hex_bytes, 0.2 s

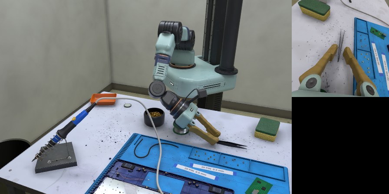R 200 466 672, 76 56 -32, -39 0 -92, 18. Camera 486, -1 44 90, 100 1 0

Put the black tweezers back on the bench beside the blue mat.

8567E27548027F47F19E2
